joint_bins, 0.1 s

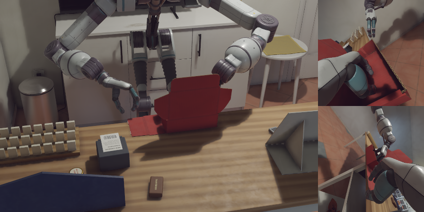R joints 37 51 -11 116 79 -50 -62, 670 -256 816, 53 13 -84, 21 94 28, 35, tips 22 32 152, 30 85 154, 6 88 154. L joints 103 38 -84 88 99 -52 -47, 776 49 803, 9 -1 -100, -7 100 -2, 37, tips 20 -29 153, 30 -85 154, 5 -88 154. Torso joints 391. Base. Camera 2344 -413 1902, -83 15 -54, 18 98 0

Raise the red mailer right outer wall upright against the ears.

125 129 126 127 130 131 103 82 128 124 128 128 131 129 128 130 128 128 128 128 128 128 128 128 85 128 128 128 128 128 128 128 128 128 128 128 128 128
